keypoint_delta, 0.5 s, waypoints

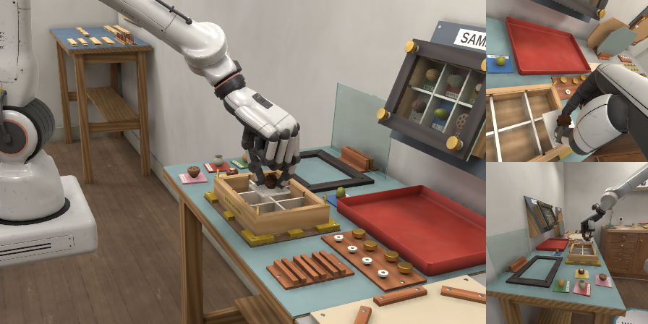R 62 441 1156, 0 100 1, 92 0 -38, 10, tips 21 45 176, 22 89 178, 9 64 89, -14 61 79, -31 60 72. Base. Camera 555, 0 33 94, 100 -1 0

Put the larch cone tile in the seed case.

R442510628513501493494500499t501507498i501491498m500500500r500500500l501499500 B500500500
